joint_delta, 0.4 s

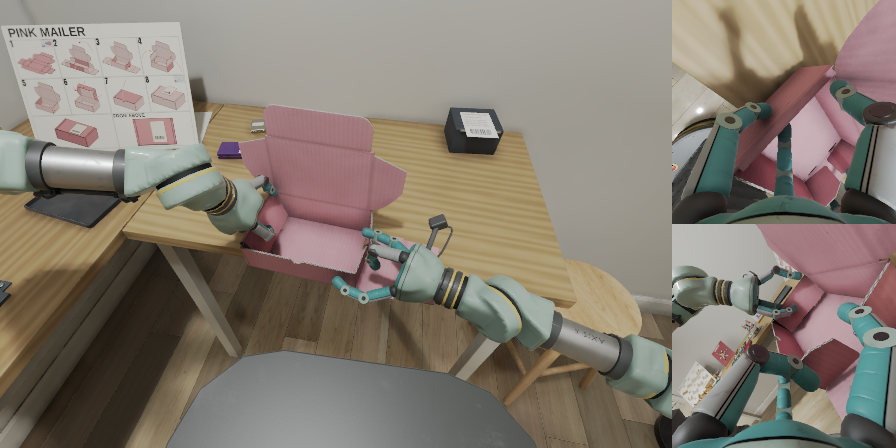R joints 41 42 -73 117 -132 2 -7, 444 31 893, 35 93 -3, 14 -8 -99, 89, tips 0 27 99, 60 37 147, -52 30 147. L joints 95 53 -110 124 -145 71 49, 512 219 858, 48 -13 -87, 84 -20 50, 55, tips 0 63 147, 14 -17 149, -18 -9 146. Torso joints 306. Base. Head 8 48. Camera 102 12 1339, 66 9 -75, 14 -99 0

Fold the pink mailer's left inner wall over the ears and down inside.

R502500494496506497506510t500501502i513506496m500500501 L500499500499500500500484t500502500i490506495m504500498 B500500500
